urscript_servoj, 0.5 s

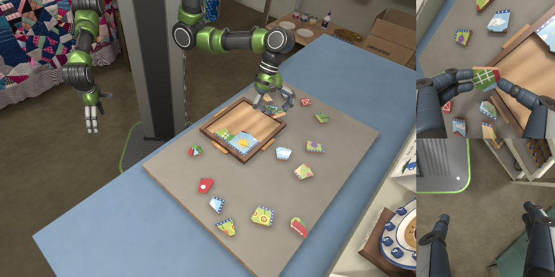R joints -8 -30 110 1 -106 1, 237 -196 715, 24 4 -97, 96 12 24, 126, tips 0 -75 146, 12 74 147, -12 74 147. L joints 60 -16 125 26 -110 31, 304 489 882, 37 44 -82, 9 -90 -43, 37, tips 0 27 129, 12 -27 131, -12 -27 131. Torso joints 646. Base. Camera 969 247 1496, -65 1 -76, -4 100 5
servoj([-0.1438, -0.5304, 1.9240, 0.0158, -1.8474, 0.0204]) # right
rq_move(0) # right
set_thumb([0.000, -0.075, 0.146]) # right
set_index([0.012, 0.074, 0.147]) # right
set_middle([-0.012, 0.074, 0.147]) # right
servoj([1.0468, -0.2739, 2.1876, 0.4572, -1.9216, 0.5483]) # left
rq_move(181) # left
set_thumb([0.000, 0.027, 0.129]) # left
set_index([0.012, -0.027, 0.131]) # left
set_middle([-0.012, -0.027, 0.131]) # left
set_torso([0.646])
set_base([0.000, 0.000, 0.0000])

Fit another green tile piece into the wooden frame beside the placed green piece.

servoj([0.7588, -0.3361, 2.2586, 0.0056, -1.9681, 0.0009]) # left
rq_move(211) # left
set_thumb([0.000, 0.016, 0.124]) # left
set_index([0.012, -0.018, 0.127]) # left
set_middle([-0.012, -0.018, 0.128]) # left
set_base([0.000, 0.000, 0.0001])
